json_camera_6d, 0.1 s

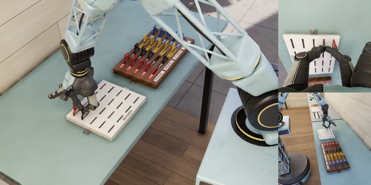R -202 53 1303, -4 68 73, -85 -41 34, 1, tips 0 -13 176, 30 124 157, 0 11 179, -30 125 157. Camera 996, -4 -73 -69
{"arm": {"position": [-0.202, 0.053, 1.303], "rotation": [-0.530, 0.603, -0.597, -0.847, -0.412, 0.336], "gripper": 0.001, "thumb": [0.000, -0.013, 0.176], "index": [0.030, 0.124, 0.157], "middle": [0.000, 0.011, 0.179], "ring": [-0.030, 0.125, 0.157]}}

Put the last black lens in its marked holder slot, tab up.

{"arm": {"position": [-0.202, 0.041, 1.291], "rotation": [-0.530, 0.603, -0.597, -0.847, -0.412, 0.336], "gripper": 0.000, "thumb": [0.000, -0.005, 0.173], "index": [0.030, 0.117, 0.163], "middle": [0.000, -0.003, 0.172], "ring": [-0.030, 0.118, 0.163]}}
